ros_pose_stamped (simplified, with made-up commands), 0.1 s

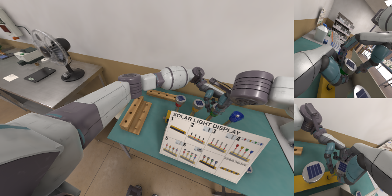R 577 -227 264, -1 2 -100, 84 -54 -2, 48, tips 21 24 153, 34 94 155, 9 90 154. L 591 -224 224, -89 -11 -43, -12 99 -1, 21, tips 22 -28 153, 23 -85 155, 9 -56 78. Base. Camera 159 27 691, 62 23 -75, 35 -94 0
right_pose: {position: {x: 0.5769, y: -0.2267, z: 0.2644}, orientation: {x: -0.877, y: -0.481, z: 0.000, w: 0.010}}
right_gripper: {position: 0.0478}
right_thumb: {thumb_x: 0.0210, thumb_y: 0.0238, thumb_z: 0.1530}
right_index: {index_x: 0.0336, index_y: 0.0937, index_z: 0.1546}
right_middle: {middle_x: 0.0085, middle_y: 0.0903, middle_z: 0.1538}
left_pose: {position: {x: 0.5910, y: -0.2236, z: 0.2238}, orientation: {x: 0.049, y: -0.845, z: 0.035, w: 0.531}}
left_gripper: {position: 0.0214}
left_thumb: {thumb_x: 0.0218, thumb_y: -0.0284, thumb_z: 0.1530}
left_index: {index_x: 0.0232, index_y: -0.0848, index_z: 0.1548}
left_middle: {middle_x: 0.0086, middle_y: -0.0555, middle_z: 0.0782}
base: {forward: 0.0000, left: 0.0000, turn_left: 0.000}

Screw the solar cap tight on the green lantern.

right_pose: {position: {x: 0.5762, y: -0.2252, z: 0.2644}, orientation: {x: -0.940, y: -0.342, z: 0.004, w: 0.002}}
right_gripper: {position: 0.0335}
right_thumb: {thumb_x: 0.0220, thumb_y: 0.0338, thumb_z: 0.1510}
right_index: {index_x: 0.0326, index_y: 0.0887, index_z: 0.1536}
right_middle: {middle_x: 0.0085, middle_y: 0.0863, middle_z: 0.1528}
left_pose: {position: {x: 0.5902, y: -0.2236, z: 0.2239}, orientation: {x: 0.050, y: -0.845, z: 0.036, w: 0.531}}
left_gripper: {position: 0.0063}
left_thumb: {thumb_x: 0.0267, thumb_y: -0.0596, thumb_z: 0.1440}
left_index: {index_x: 0.0277, index_y: -0.0553, index_z: 0.1453}
left_middle: {middle_x: 0.0086, middle_y: -0.0556, middle_z: 0.0781}
base: {forward: 0.0000, left: -0.0001, turn_left: 0.000}
